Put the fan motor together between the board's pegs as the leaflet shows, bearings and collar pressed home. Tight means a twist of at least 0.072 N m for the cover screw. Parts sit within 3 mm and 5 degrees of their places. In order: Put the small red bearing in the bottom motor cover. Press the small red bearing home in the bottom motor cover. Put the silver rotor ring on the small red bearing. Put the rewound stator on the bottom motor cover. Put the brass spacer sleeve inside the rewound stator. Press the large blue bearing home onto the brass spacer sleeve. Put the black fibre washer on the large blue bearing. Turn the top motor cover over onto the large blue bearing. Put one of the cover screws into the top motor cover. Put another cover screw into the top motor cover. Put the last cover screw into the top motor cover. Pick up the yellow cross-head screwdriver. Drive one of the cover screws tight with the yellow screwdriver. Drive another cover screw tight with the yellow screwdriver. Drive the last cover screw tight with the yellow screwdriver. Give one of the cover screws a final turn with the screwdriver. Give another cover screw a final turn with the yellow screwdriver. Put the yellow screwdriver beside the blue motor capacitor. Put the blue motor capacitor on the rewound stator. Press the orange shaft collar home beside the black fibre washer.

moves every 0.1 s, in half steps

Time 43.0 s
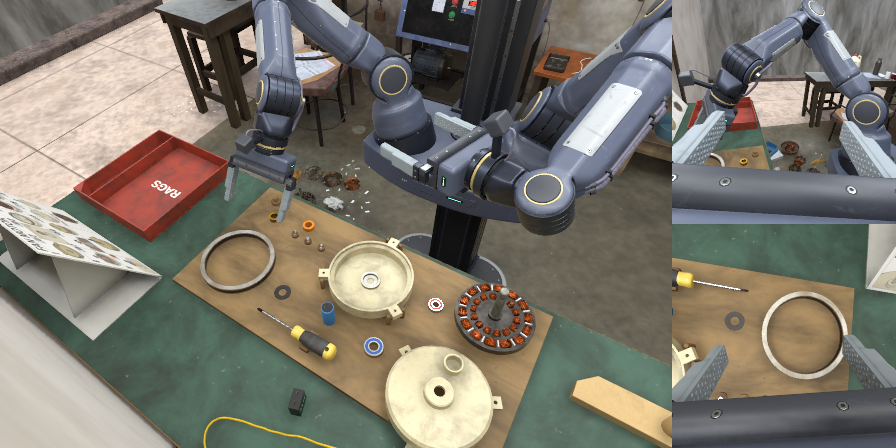C549 R447657398468587463410485542110e459581494 L522606387438507578578502562110e611567388

R523500513503524476500e468538503
R521496513503520479500e474534501
R518496512502516482500e478530500
R512496511503512486500e482524502
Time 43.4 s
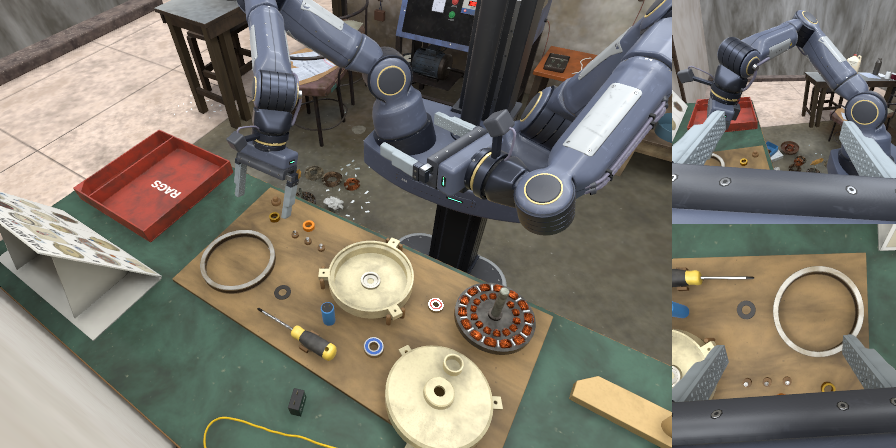C549 R451657400476592468415496552110e454588495 L522606387438507578578502562110e611567388

R511496509502510489500e486518500
R509496506502506492500e490512500
Re494508499
hold
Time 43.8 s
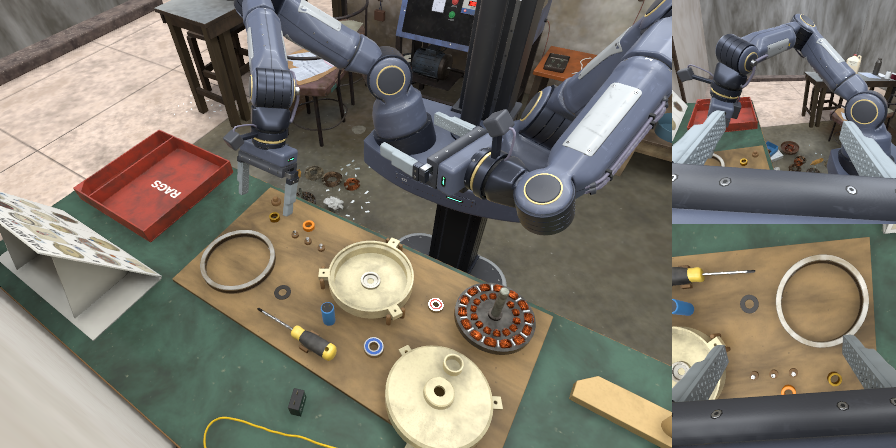C549 R452656401480593470417500556110e452591495 L522606387438507578578502562110e611567388

hold
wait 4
R502498503
R503496505
hold
